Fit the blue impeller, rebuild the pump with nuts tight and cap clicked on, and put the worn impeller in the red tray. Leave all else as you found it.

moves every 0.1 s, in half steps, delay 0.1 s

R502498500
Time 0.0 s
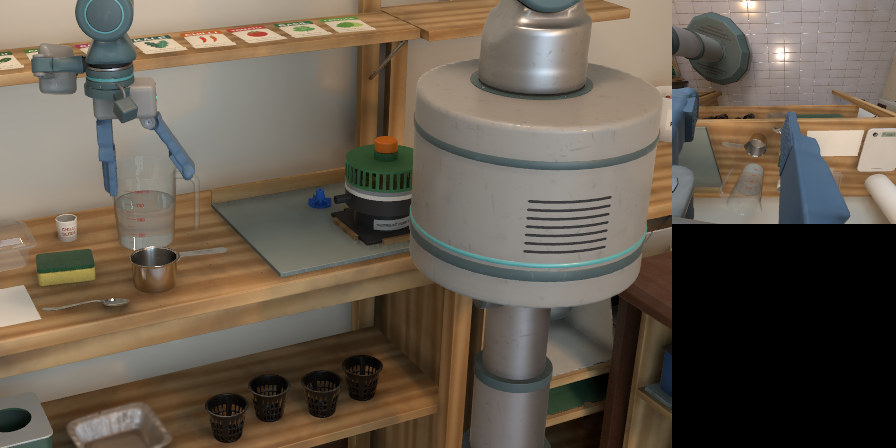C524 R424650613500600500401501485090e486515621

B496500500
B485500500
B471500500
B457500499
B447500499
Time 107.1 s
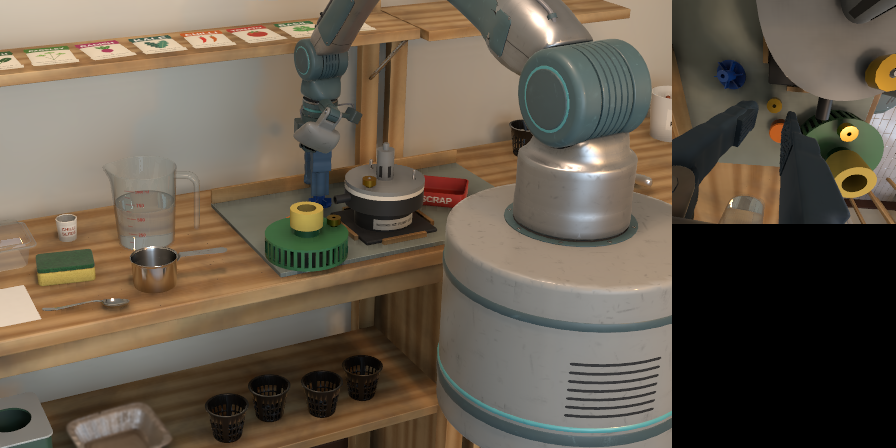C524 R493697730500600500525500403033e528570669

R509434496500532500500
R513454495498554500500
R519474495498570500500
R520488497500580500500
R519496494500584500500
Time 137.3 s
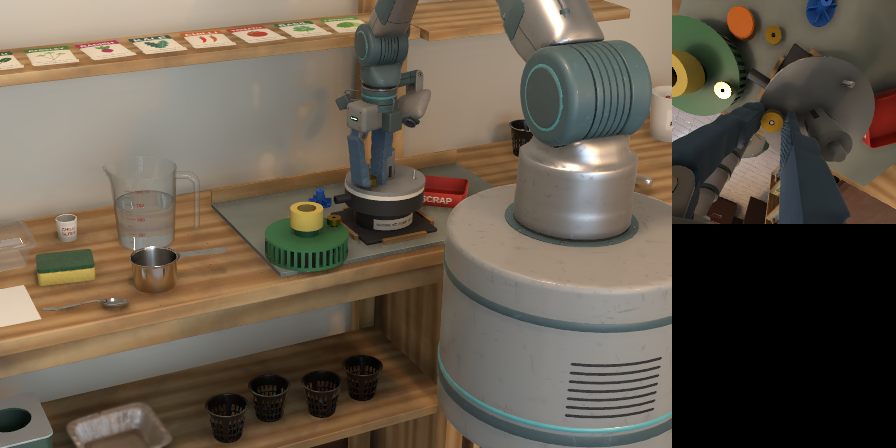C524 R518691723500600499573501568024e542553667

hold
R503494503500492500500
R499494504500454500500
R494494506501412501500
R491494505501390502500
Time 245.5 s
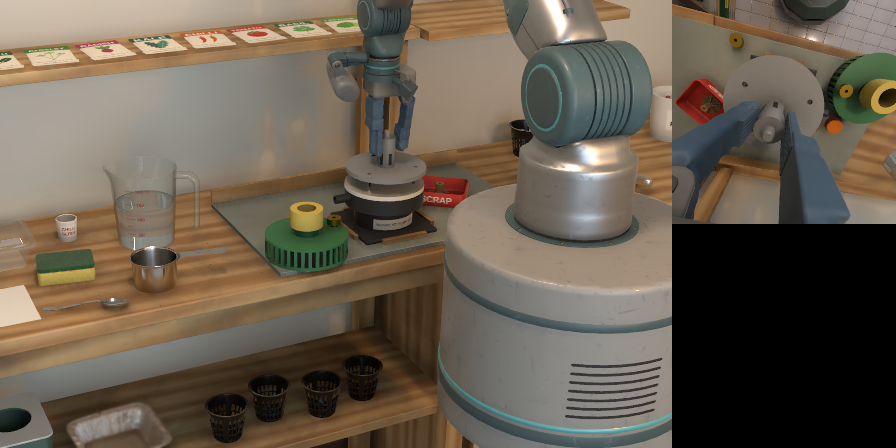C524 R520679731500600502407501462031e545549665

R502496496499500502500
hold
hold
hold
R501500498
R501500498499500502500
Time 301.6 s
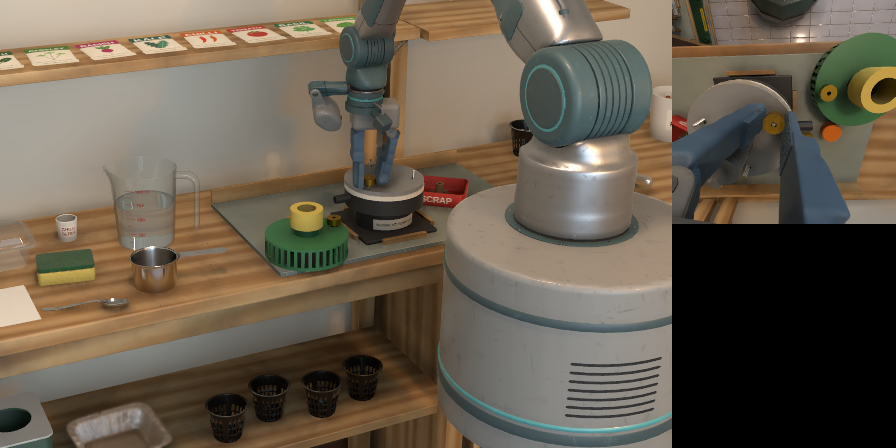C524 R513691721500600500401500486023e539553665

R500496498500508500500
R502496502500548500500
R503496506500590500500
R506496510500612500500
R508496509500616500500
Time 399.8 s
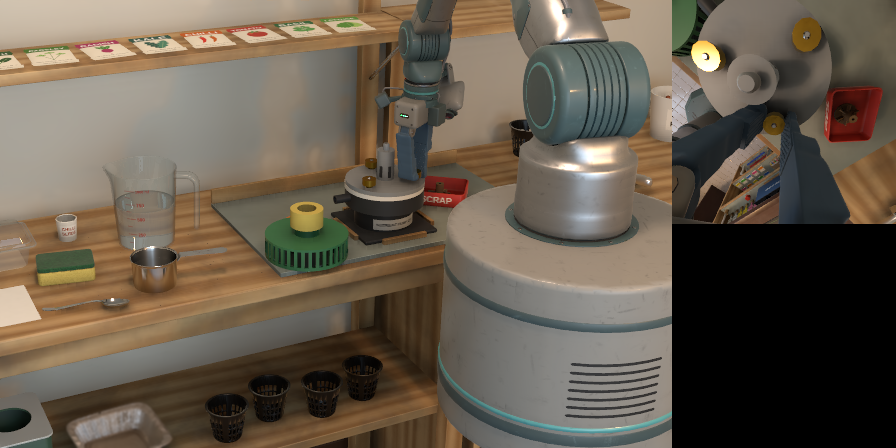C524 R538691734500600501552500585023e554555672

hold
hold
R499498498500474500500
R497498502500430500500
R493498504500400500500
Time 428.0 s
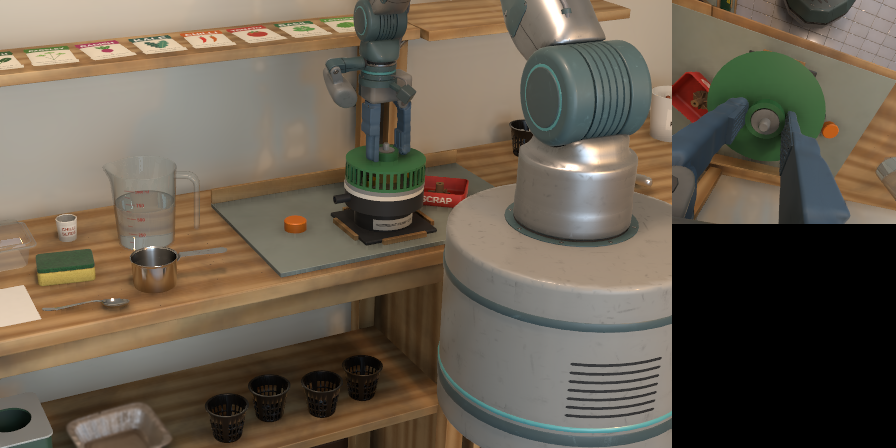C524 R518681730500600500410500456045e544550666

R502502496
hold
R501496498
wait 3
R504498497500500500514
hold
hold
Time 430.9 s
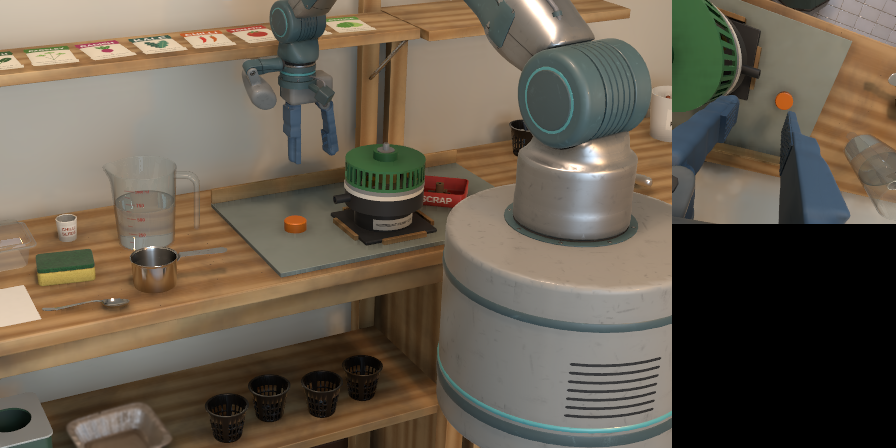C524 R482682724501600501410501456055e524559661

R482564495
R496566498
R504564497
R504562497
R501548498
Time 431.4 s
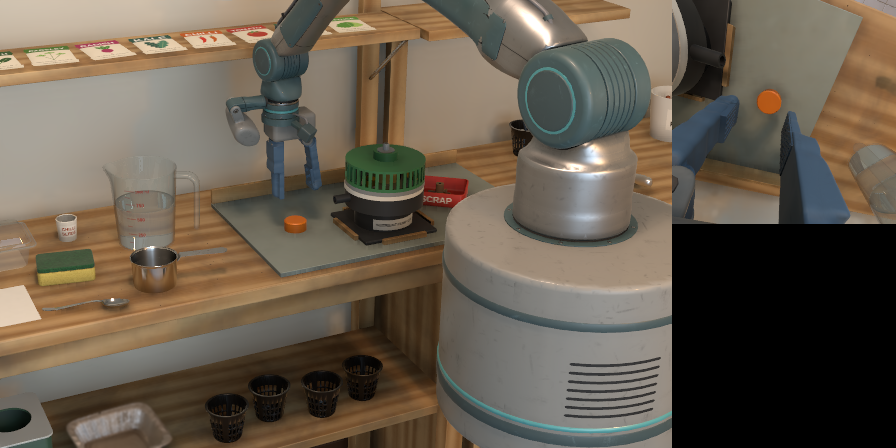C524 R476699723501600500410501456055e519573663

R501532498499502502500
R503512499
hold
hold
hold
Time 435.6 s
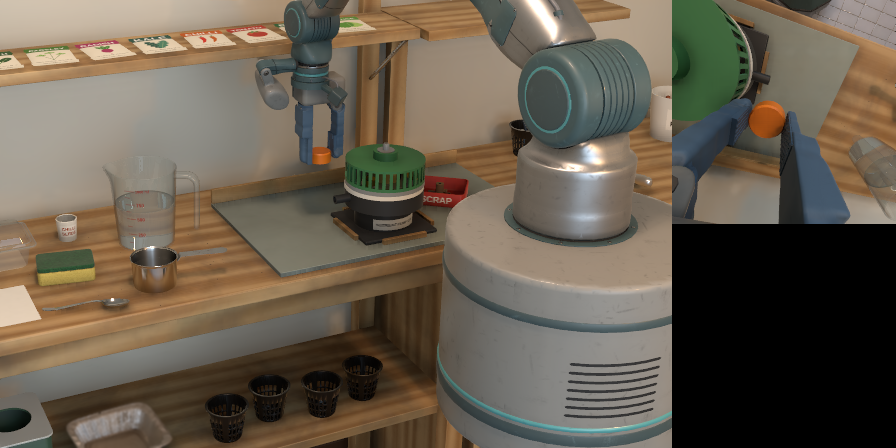C524 R491680726499600500410499456040e530555662

R594452513
R590458513501500498500
R579468512
R558490509
R538508505
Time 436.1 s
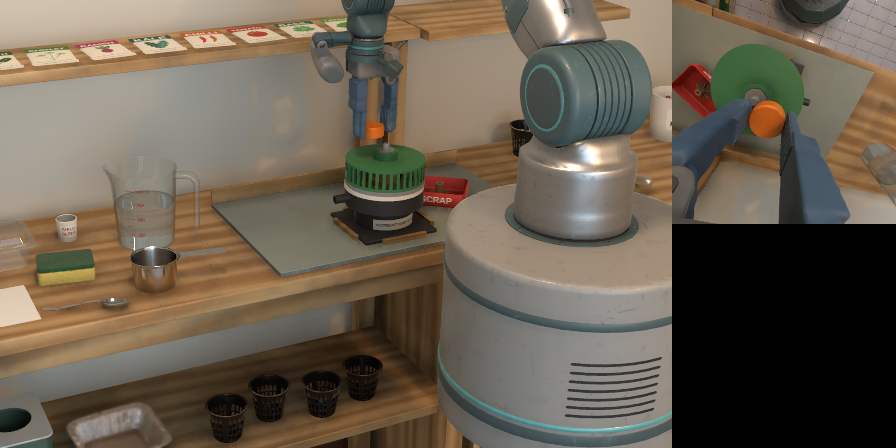C524 R514669730499600500410500456040e544544661

R518514500
R505510498
hold
hold
hold
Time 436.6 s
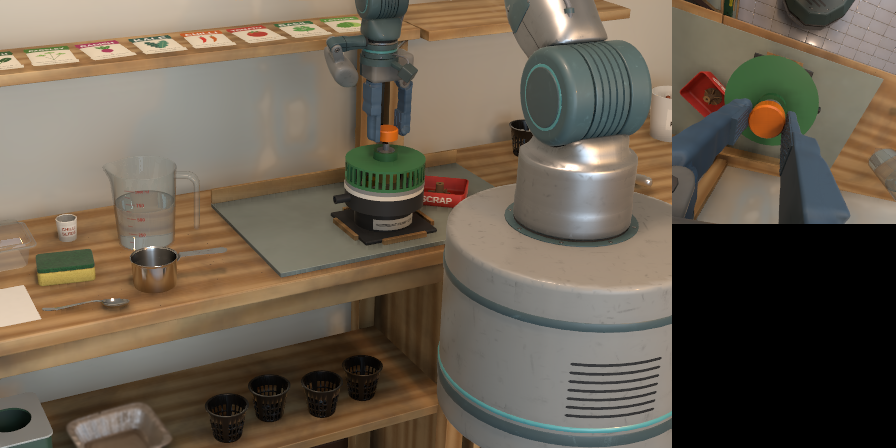C524 R519672730500600500410500456040e546545663

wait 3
R503500499
R503502499
R502504501501500503500
R501506498
R502508496
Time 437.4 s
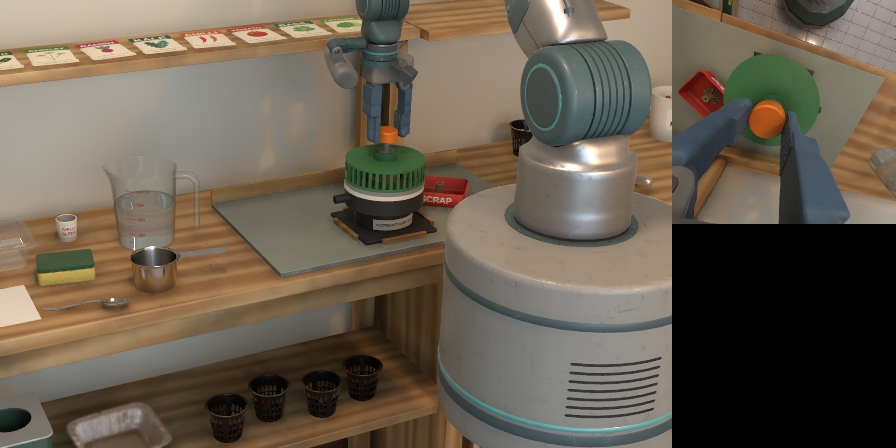C524 R519673731499600500410499456040e546546663

R501510498
R503510499
R503508499
R503508499
R501508498
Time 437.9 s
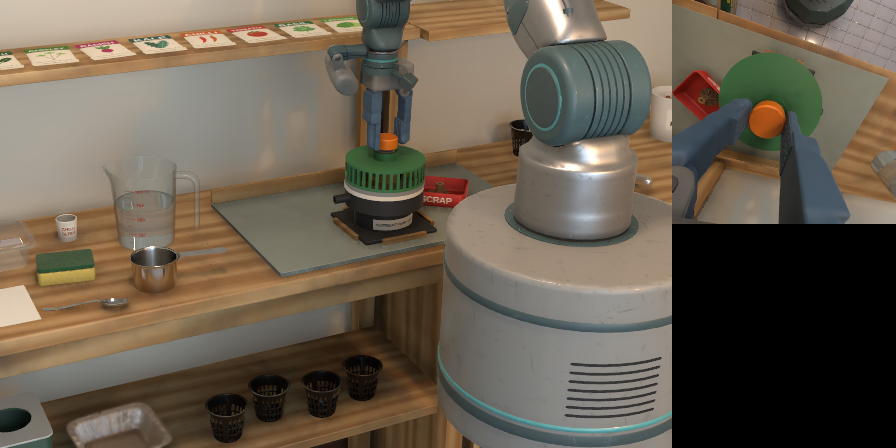C524 R519676731499600501410499456040e545547664

R501508498
R501508498
R503512499
R503516499500500500500
R503518499
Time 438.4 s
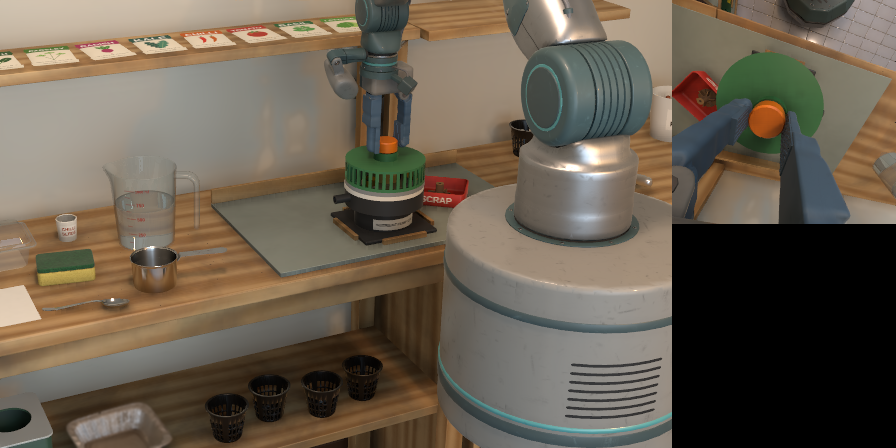C524 R519677731500600501410500456040e545548665

hold
hold
R501510498
R501504498
R501498498
R501492498
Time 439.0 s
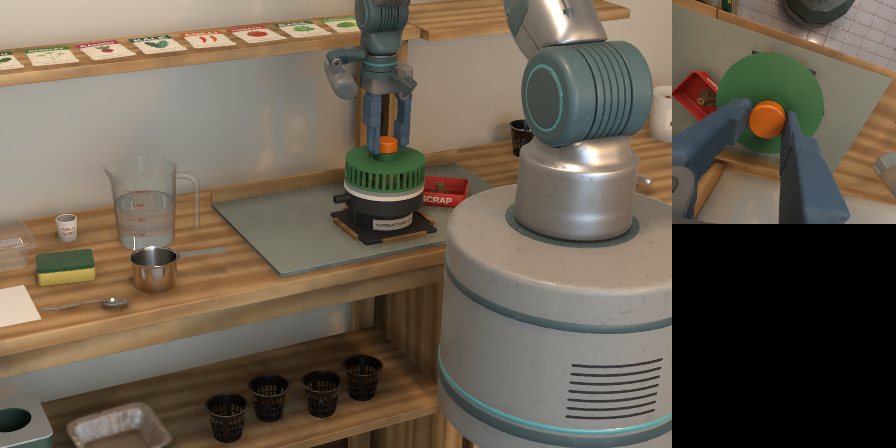C524 R519677731500600501410500456040e545549665

R503490499
hold
hold
R503492499500500500514
R503494499
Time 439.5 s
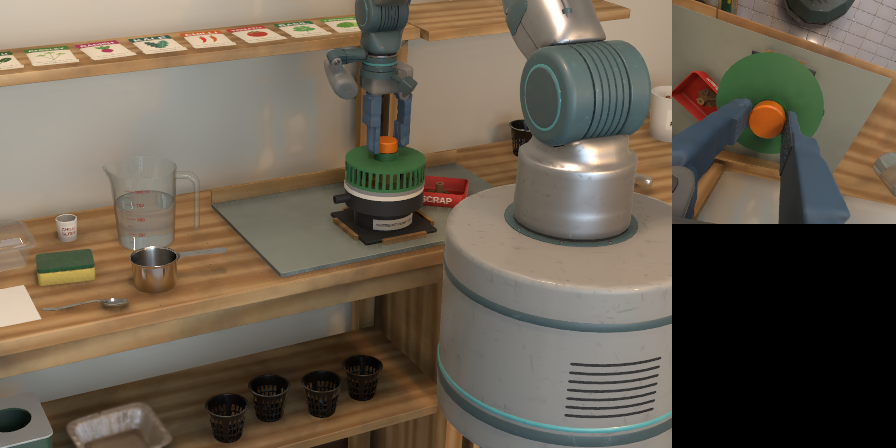C524 R519677731500600501410500456040e545548665

R503494499
hold
R498496495
R493496492
R493488492
R497476496
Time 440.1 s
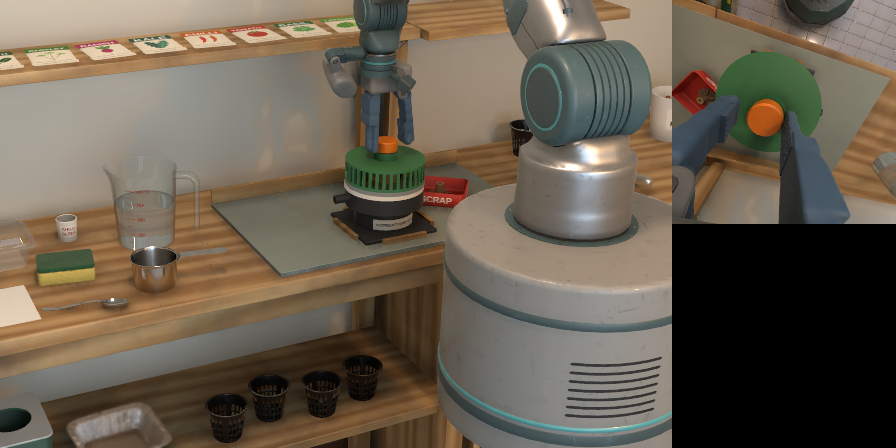C524 R518677730500600501410500456055e544548664

R501452498
R504436497
R506440487
R509456473499500502535
R515468452
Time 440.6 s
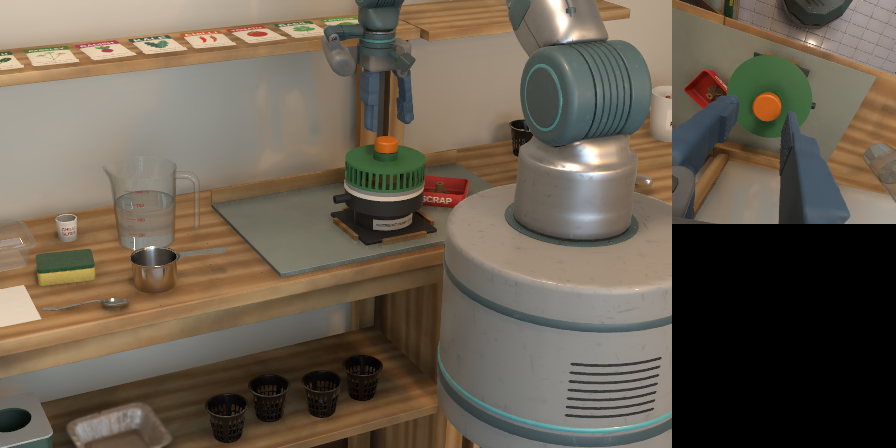C524 R518665729500600501410500456055e546541660

R521470430
R526468415
R527466409
R528468411
R523470420
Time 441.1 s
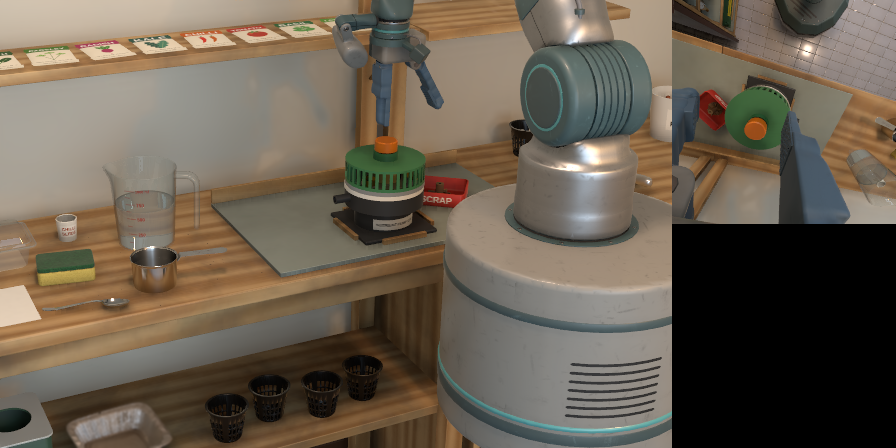C524 R522657711499600501410499456090e550527647

R517478442
R511486463
R506494483
hold
hold
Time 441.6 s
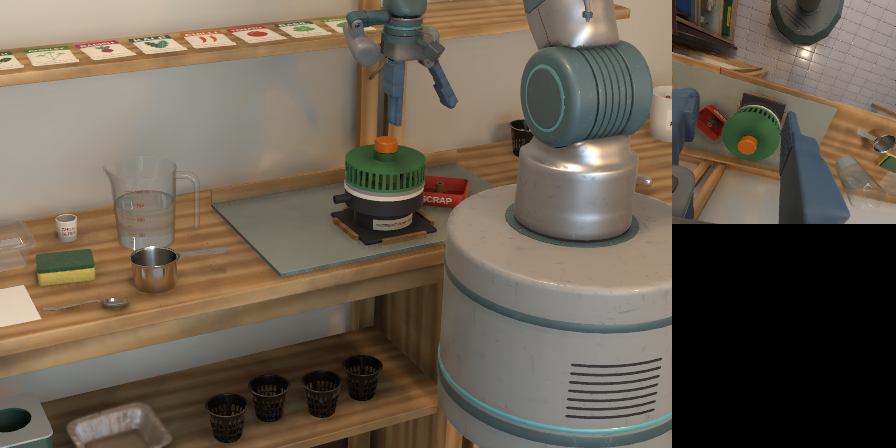C524 R526653698499600501410499456090e554519638

hold
hold
hold
hold
hold
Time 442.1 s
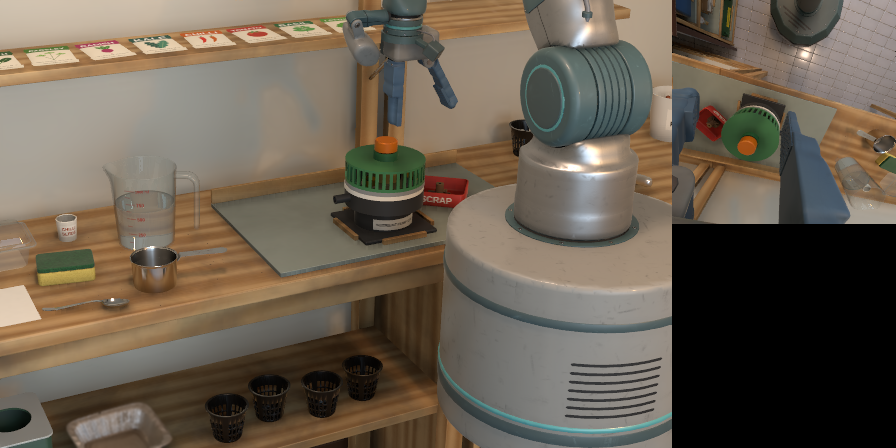C524 R526653698499600501410499456090e553519638

hold
hold
hold
hold
hold
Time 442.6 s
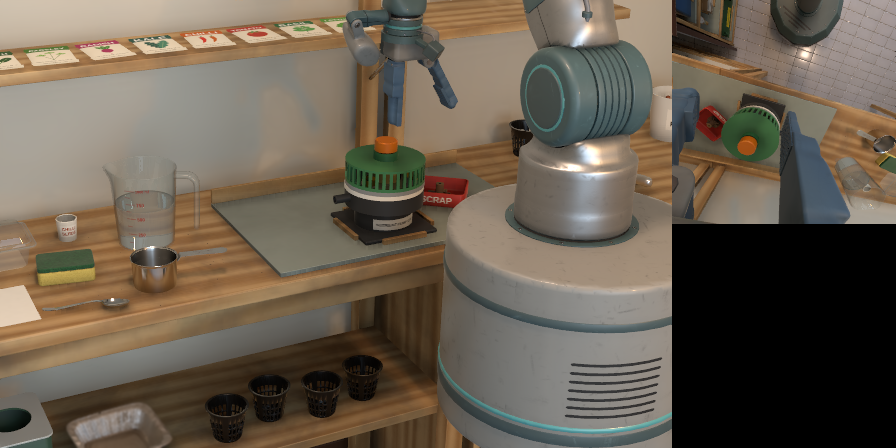C524 R526653698499600500410499456090e553519638

done
